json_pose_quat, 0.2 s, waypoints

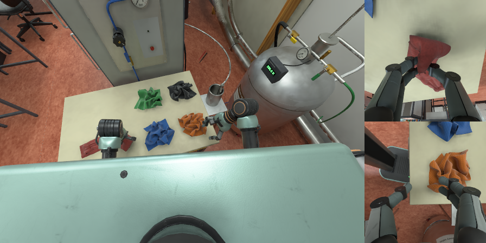R 322 -156 892, -5 42 -90, 96 25 7, 55, tips 0 -36 145, 12 35 147, -12 36 147. L 316 312 845, 8 26 -96, -96 28 -1, 0, tips 0 5 146, 12 -11 147, -12 -10 148. Base. Head -4 66. Camera 111 -4 1510, 41 -3 -91, -7 -100 0
{"right": {"position": [0.322, -0.156, 0.892], "rotation": [0.150, -0.590, -0.777, -0.159], "gripper": 0.055, "thumb": [0.000, -0.036, 0.145], "index": [0.012, 0.035, 0.147], "middle": [-0.012, 0.036, 0.147]}, "left": {"position": [0.316, 0.312, 0.845], "rotation": [0.112, -0.595, 0.792, 0.079], "gripper": 0.000, "thumb": [0.000, 0.005, 0.146], "index": [0.012, -0.011, 0.147], "middle": [-0.012, -0.010, 0.148]}, "base": [0.000, 0.000, 0.000], "head": [-0.068, 1.151]}

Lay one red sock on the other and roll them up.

{"right": {"index": [0.012, 0.036, 0.147], "middle": [-0.012, 0.035, 0.147]}, "left": {"position": [0.314, 0.299, 0.831], "rotation": [0.138, -0.564, 0.809, 0.095], "thumb": [0.000, -0.022, 0.130], "index": [0.012, 0.009, 0.137], "middle": [-0.012, 0.012, 0.137]}}
